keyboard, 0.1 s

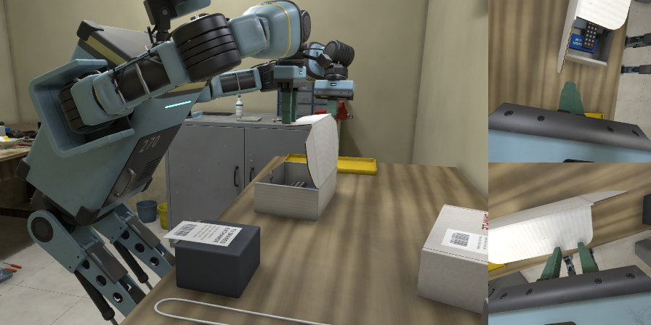R 108 123 950, 0 100 -1, -39 -2 -92, 31. L 256 163 1171, -14 94 -32, -92 0 39, 0. Base. Camera 353, 0 24 97, 100 0 0

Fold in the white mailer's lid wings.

R> d4 f8 s2
